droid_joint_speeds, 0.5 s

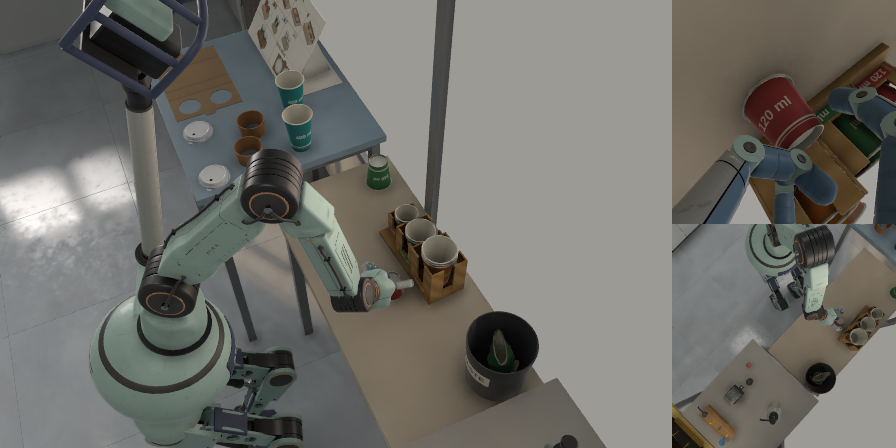R joints 12 24 129 99 39 -157, 435 52 43, 41 52 -74, 45 59 67, 65, tips 0 27 99, 41 23 147, -40 23 146. Torso joints 148. Base. Camera 249 -868 1437, 5 63 -77, 99 -15 -6

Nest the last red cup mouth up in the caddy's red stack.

[0.00, 0.01, 0.00, 0.01, 0.00, -0.02, 0.65, 0.000, 0.003, 0.006, -0.025, -0.013, 0.000, 0.021, -0.013, 0.001, 0.000, 0.000, 0.000, 0.000]
